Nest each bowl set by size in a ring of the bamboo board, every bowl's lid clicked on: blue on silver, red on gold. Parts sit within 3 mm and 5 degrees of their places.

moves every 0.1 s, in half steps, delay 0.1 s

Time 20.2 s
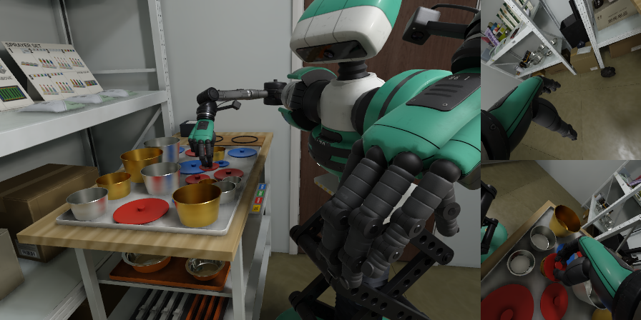C519 R469582479500600500481500402013t515532624i523560625m507561625r490542556l478542551e532539559 L530540304499600499596501529096t515512623i521394624m504394625r487393622l472396602e609555316

hold
R501500502
hold
hold
R500514500
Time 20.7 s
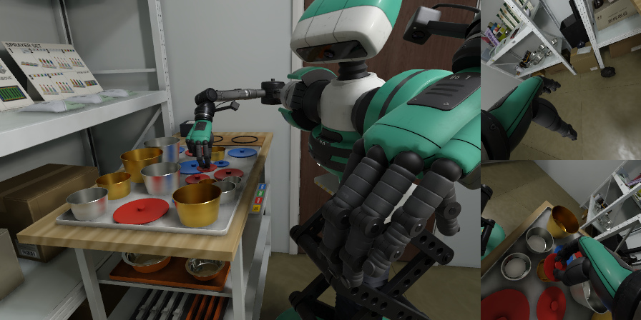C519 R469583478500600500481500402013t515532624i523560625m507561625r490542556l478542551e532539559 L530540304499600500596501529096t515512623i521394624m504394625r487393622l472396602e609555316

R500530500
R501544502
R500548500
R500542500
R500530500
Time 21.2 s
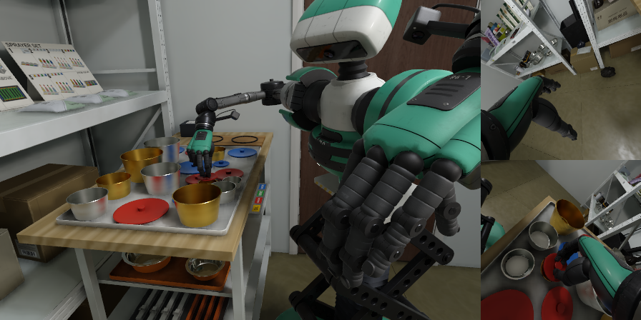C519 R469593478500600500481500402013t515532624i523560625m507561625r490542556l478542551e532539559 L530540305499600500596501529096t515512623i521394624m504394625r487393622l472396602e609555316

R501522502
R500520500
R500520500
R501526502
R501526502
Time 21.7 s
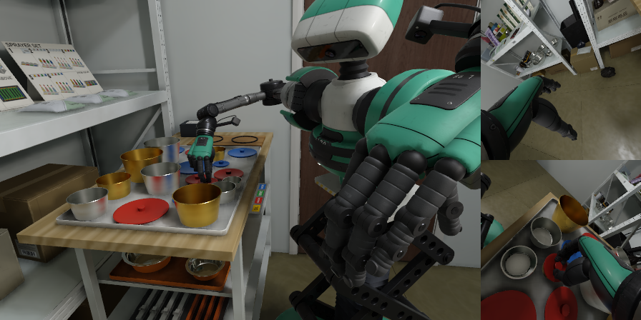C519 R469595478499600500480500402013t515532624i523559625m507560625r490542556l478542551e531539559 L531540304499600500596501529096t515512623i521394624m504394625r487393622l472396602e609555316

hold
hold
hold
R499492503
R500460510499502498500
R497436531498508501500e534510508
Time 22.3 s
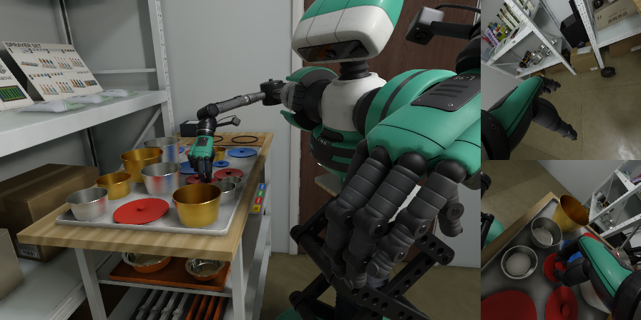C519 R469594478500600501481501402013t515532624i523560625m507561625r490542556l478542551e532539559 L530540304499600500596501529096t515512623i521394624m504394625r487393622l472396602e609555316

R502434559500510500500e549520508
R503450585500512500500
R501464601500512500500
R502482610499512498500
R501488611499512498500
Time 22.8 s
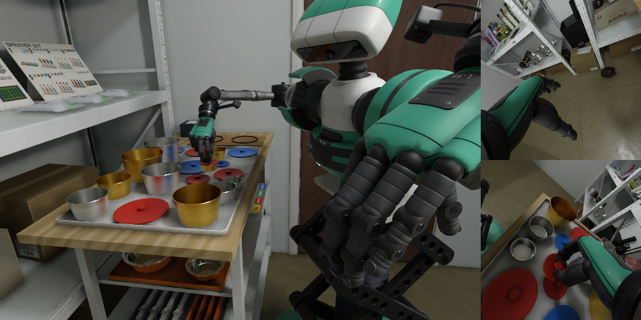C519 R469581497499600500471500404013t515532624i523560625m507561625r490542556l478542551e547544561 L530540305499600500596501529096t515512623i521394624m504394625r487393622l472396602e609555316

R499492612502512499500e545520498
R499494612502512499500
R499498612502514499500
R501500611502514499500
R501500611502512499500e518508498
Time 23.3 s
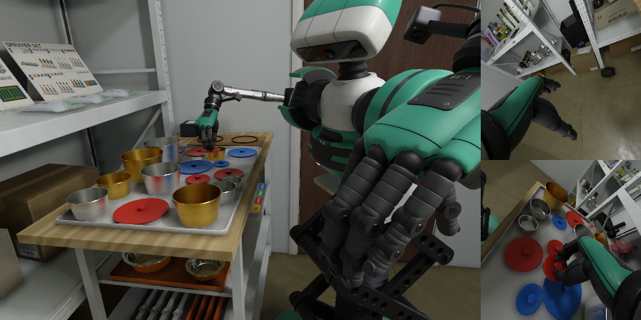C519 R469580526499600500460499408013t515532624i523560625m507561625r490542556l478542551e557547561 L530540305499600500596501529096t515512623i521394624m504394625r487393622l472396602e609555316

R501498611500512500500e511510498
R499498609500512500500
R499500605502512499500
R499500588502510499500
R500500563503508501500
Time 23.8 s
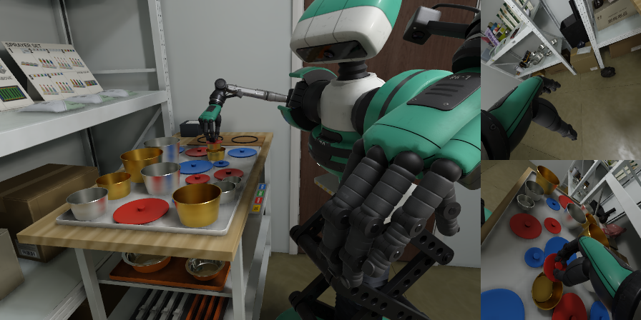C519 R470580553500600499450499413013t515532624i523560625m507561625r490542556l478542551e558548561 L530540305499600500596501529096t515512623i521394624m504394625r487393622l472396602e609555316

R499498534
hold
hold
hold
hold
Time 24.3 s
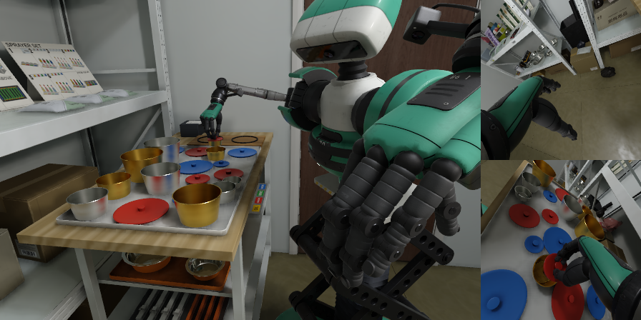C519 R470580560499600500448500414013t515532624i523560625m507561625r490542556l478542551e557547561 L530540304499600500596501529096t515512623i521394624m504394625r487393622l472396602e609555316

R500520500
R500542500
R502556499e503514498
R500554500
R500544500
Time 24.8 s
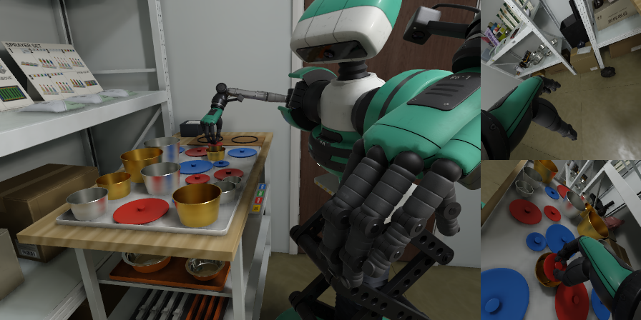C519 R469589560500600500448500414013t515532624i523560625m507561625r490542556l478542551e558549560 L530540305499600500596501529096t515512623i521394624m504394625r487393622l472396602e609555316

R500532500
Rt502513496r500501499
R502504499
hold
hold
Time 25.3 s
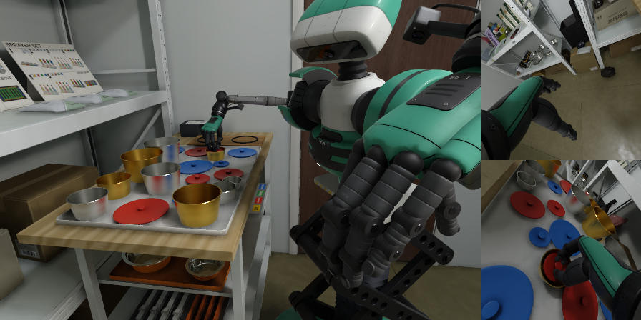C519 R469594560499600501448500414013t515532624i523560625m507561625r490543556l478542550e559550560 L530540305499600500596501529096t515512623i521394624m504394625r487393622l472396602e609555316

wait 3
R498500501
R499500503t501510497i499496499m499495498
R499502503t500503499i500499499m500498499
R500504500t500499500i500501500m500501500
Rt500499500i500501500
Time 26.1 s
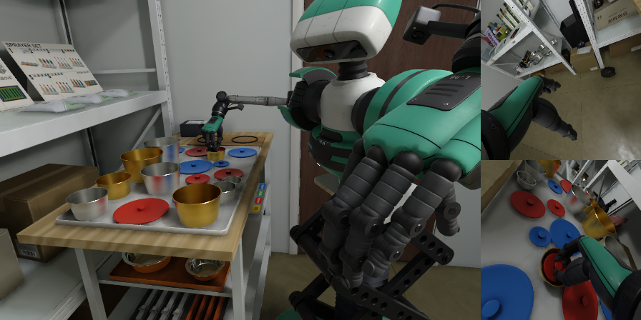C519 R469595560499600501448500414015t515531624i524561625m506561625r490543555l478542550e558550560 L530540305499600500596501529096t515512623i521394624m504394625r487393622l472396602e609555316

Rt500498500i500502500m500502500
Rt500498500i500503500m500503500
R500498500t500495500i500505500m500506500r500499502l500499501
R500488500t500494500i500505500m500506500l501497503
R500474500t500496500r500498506l500499504
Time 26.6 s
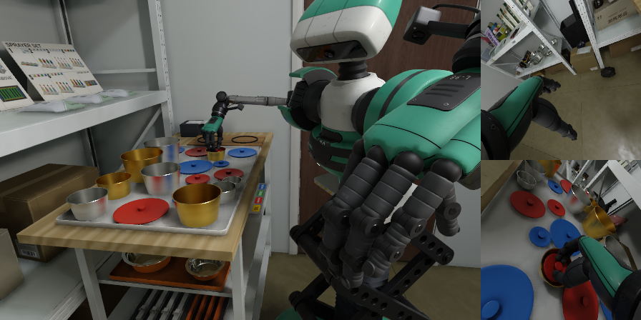C519 R469594560499600501448500415026t515526624i524566625m506567625r490542557l478540552e558549560 L530540305499600500596501529096t515512623i521394624m504394625r487393622l472396602e609555316

R500454500t500499500r500499504l500499503
R500442500i500501501l500499505
R500444500r500501504l501499504
R500460500l501500504
R500478500499500498500r500500502
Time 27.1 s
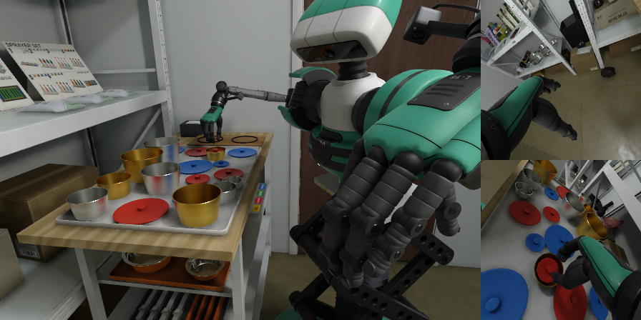C519 R469582560499600501448500415029t515525624i524568626m506569625r490541564l479539558e558548561 L530540304499600500596501529096t515512623i521394624m504394625r487393622l472396602e609555316

Rr500500502
Rr500499501
Rr500499501
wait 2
R506500481
R513502459e519512496
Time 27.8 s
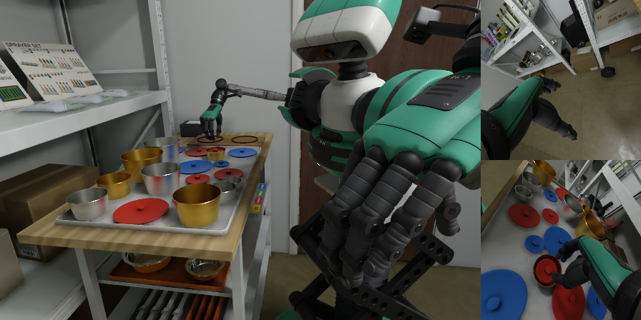C519 R469581560500600500448500414029t515525624i524568626m506569625r490540566l479539560e558547561 L530540305499600500596501529096t515512623i521394624m504394625r487393622l472396602e609555316

R523508434e534516494
R526516417e540516492
R527530416e542514491
R523544427
R515548454
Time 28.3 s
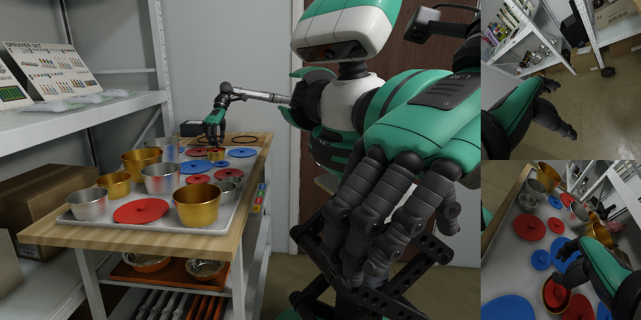C519 R475586542500600501448500414029t515525624i524568626m506569625r490540566l479539560e567551559 L530540304499600500596501529096t515512623i521394624m504394625r487393622l472396602e609555316

R508544476
R503526493
R502510499
hold
hold
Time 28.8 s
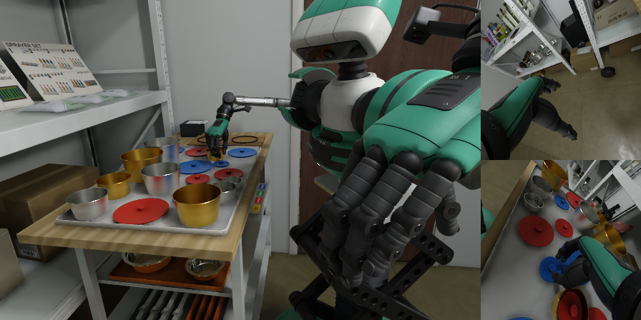C519 R476593537500600500448500414029t515525624i524568626m506569625r490540566l479539560e569551558 L530540304499600500596501529096t515512623i521394624m504394625r487393622l472396602e609555316

hold
R498518501
R498536501t500502501i500496500m500498501
R498540501t500504501i500494500m500496501
R500532500t500505500i500494500m500495500e503508498
R500518500t500506500i500494500m500494500
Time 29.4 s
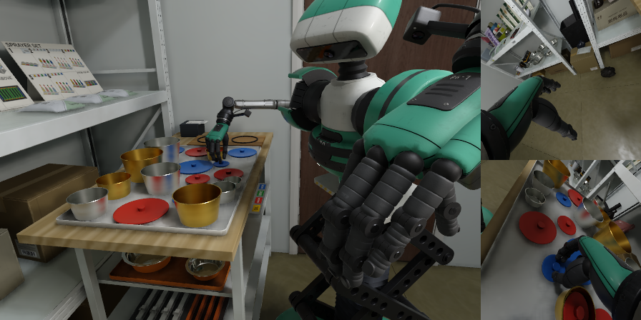C519 R476599537500600500448500414023t515527625i524564626m506566626r490540566l479539560e568552558 L530540305499600500596501529096t515512623i521394624m504394625r487393622l472396602e609555316

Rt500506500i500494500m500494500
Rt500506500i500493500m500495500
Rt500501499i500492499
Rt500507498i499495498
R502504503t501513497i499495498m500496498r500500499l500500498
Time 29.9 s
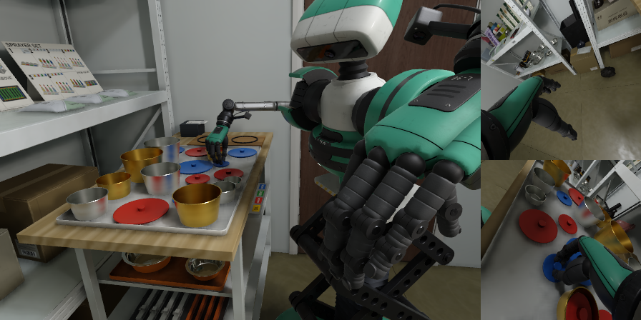C519 R476600537499600500448500415015t515529625i524558627m506560626r490540566l479539560e568552558 L530540304499600500596501529096t515512623i521394624m504394625r487393622l472396602e609555316

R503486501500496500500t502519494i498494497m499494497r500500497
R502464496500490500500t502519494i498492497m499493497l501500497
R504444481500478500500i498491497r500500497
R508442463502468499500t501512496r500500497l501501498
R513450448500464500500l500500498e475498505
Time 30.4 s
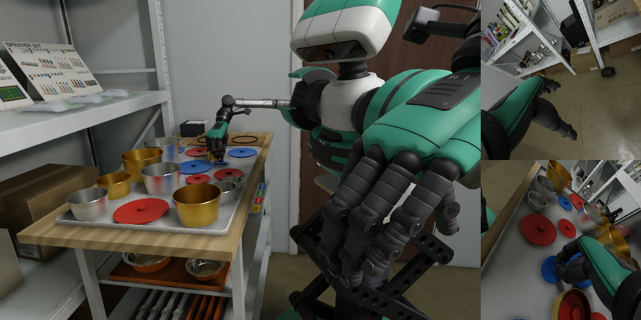C519 R477593535499600500457500410000t516544621i523553624m506554623r491540562l479539556e566551559 L530540305499600499596501529096t515512623i521394624m504394625r487393622l472396602e609555316

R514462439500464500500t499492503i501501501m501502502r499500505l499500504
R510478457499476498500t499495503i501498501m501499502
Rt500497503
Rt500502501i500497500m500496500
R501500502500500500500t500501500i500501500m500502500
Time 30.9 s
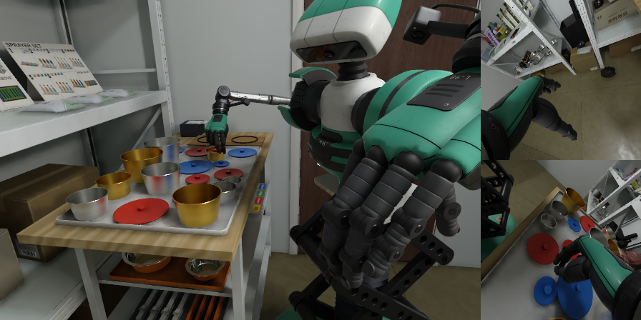C519 R479586525500600500477500403000t515539624i524552626m507553625r490540566l478539560e562550560 L530540304499600500596501529096t515512623i521394624m504394625r487393622l472396602e609555316

R498500511t500493500i500510500m500509500
R493500529500502500500t500487500i501517501m500514500
R488510547500506500500t500486500i500515500m500514500
R486522558500506500500
R489530548500506500500
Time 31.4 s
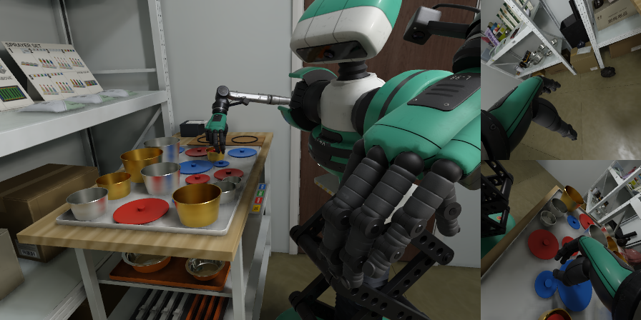C519 R477587531500600500474500403025t515527624i524567626m507567625r490540566l478539560e562550560 L530540304499600500596501529096t515512623i521394624m504394625r487393622l472396602e609555316

R494532531500504500500
R497524514
R499512503
hold
hold
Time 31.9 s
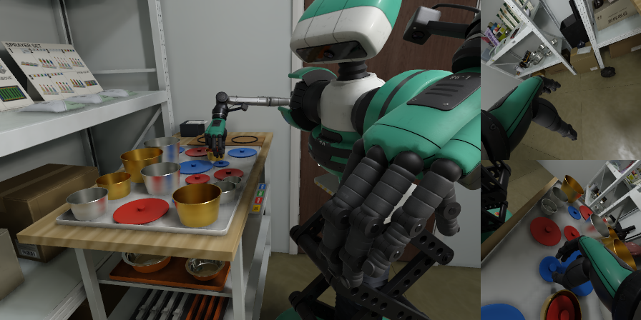C519 R476593537500600500472500404030t515525624i524569625m507570625r490540566l478539560e562549560 L530540304499600500596501529096t515512623i521394624m504394625r487393622l472396602e609555316

hold
R500518500e499508498
R499536498t500503500i500497500m500498500e499510498
R499540498t500506500i500495500m500496500
R502532499i500495500m500496500
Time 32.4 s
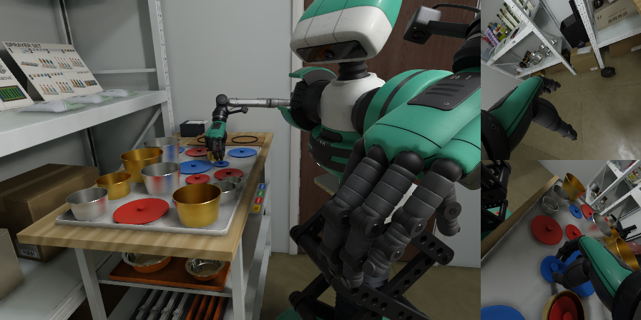C519 R476598537500600500472500404027t515526624i524567625m507568625r490540566l478539560e562551560 L530540304499600500596501529096t515512623i521394624m504394625r487393622l472396602e609555316

R500516500t500505500i500494500m500496500
Rt500504500i500494500m500496500
Rt500504500i500494500m500496500
R501504502t500499499i500493499m500495500
Rt500499499i499492499m500495500
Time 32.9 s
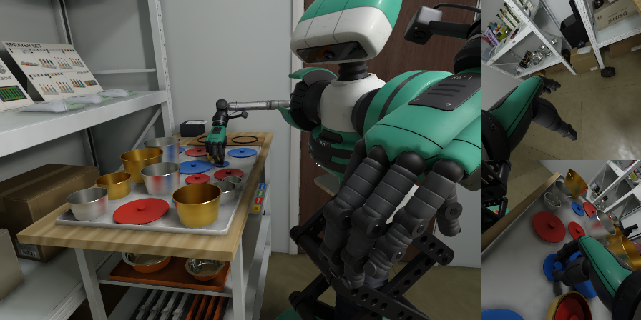C519 R476600537500600500472500404016t515530625i524561626m507562625r490540566l478539560e562551560 L530540304499600500596501529096t515512623i521394624m504394625r487393622l472396602e609555316

Rt500503499i499497499m499500500
Rt501511498i499498499m500500499r500500499l501500499
R500500500t502518496i499497498m500498498r500500497l501500497
R501482497500496500500t502519495i499494498m500495498
R502458492500490500500t502516495i498492497m499494497r500500497l501500497
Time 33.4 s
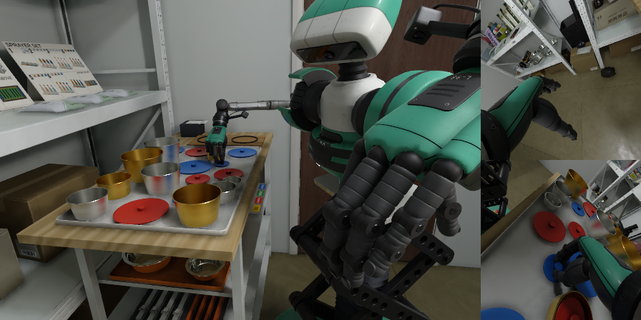C519 R476600537500600500472500404013t515532624i524559626m506561625r490540564l479540558e562551560 L530540305499600500596501529096t515512623i521394624m504394625r487393622l472396602e609555316

R507438471500480500500t502514496m499493497r500500497
R513434445500470500500t502511497i498492498l501500498
R519444422500464500500t502513496i499492497r500500497l500500498e473492504
R522460408499462498500t502514495l500500498e468496503
R522474400499462498500r500501497l500500498e463494503
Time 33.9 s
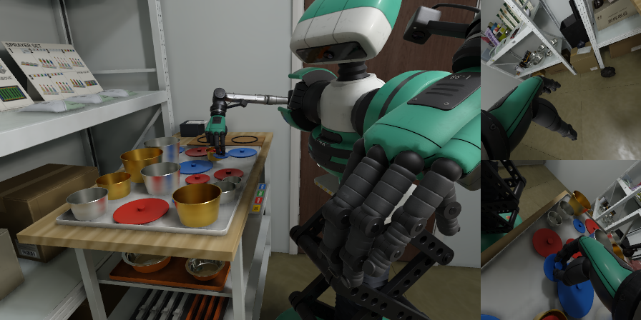C519 R479586524499600500495500400013t515532624i524559626m506561625r490540560l479540554e557549561 L530540304499600499596501529096t515512623i521394624m504394625r487393622l472396602e609555316

R522482398499462498500t501512497i498493498m500494498l500501498e459488504
R526492395499462498500t501513496r500501498l500501498e451484502
R526494395500460500500t501514496i498492498m500493497r500501498e445480501
R524498397500462500500l500501499e432476496
R522498400499464498500t502515496r500501499e428474494
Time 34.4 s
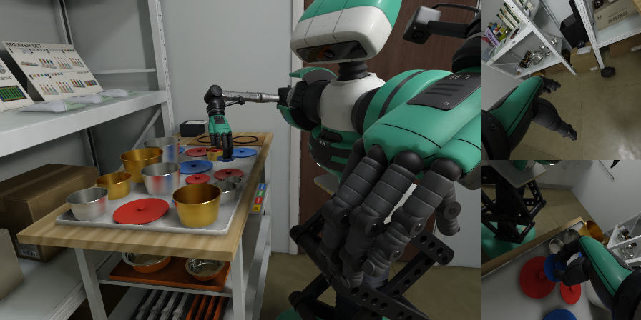C519 R485583498500600501529501404013t514532624i524558626m506560625r490541557l478541552e543544561 L530540305499600499596501529096t515512623i521394624m504394625r487393622l472396602e609555316

R519500417497470499500
R514500439497478499500
R509500467498488501500r500502499
hold
Rt502510497i499495498m500496498
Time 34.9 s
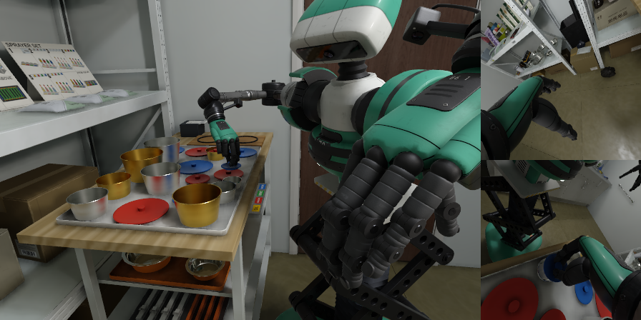C519 R489583481500600501548501412013t514532624i524558626m506560625r490543556l478541551e532540559 L530540304499600500596501529096t515512623i521394624m504394625r487393622l472396602e609555316

hold
hold
hold
R500514500
R502530499
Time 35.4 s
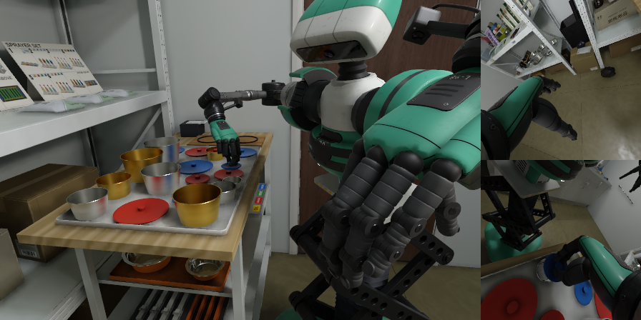C519 R489583481499600500548500412013t515532624i524559626m506561625r490543556l478541551e532540559 L530540304499600500596501529096t515512623i521394624m504394625r487393622l472396602e609555316

R502544499
R500546500
R500540500
R500530500
R500522500
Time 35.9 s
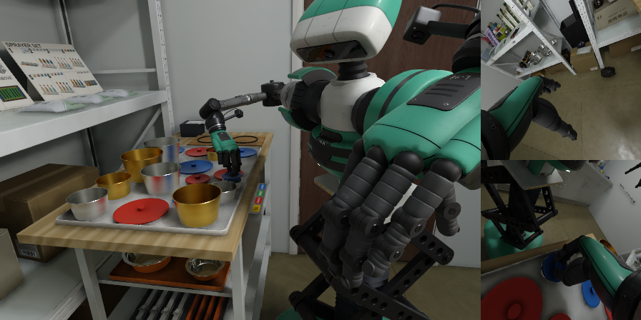C519 R489594481500600500548500412013t515532624i524559626m506561625r490543556l478541551e532540559 L530540304499600500596501529096t515512623i521394624m504394625r487393622l472396602e609555316

R500518500
R501516502
R499522503t501512496m500495498
Rt501514496i499493498
R498520501t502516495m500495498
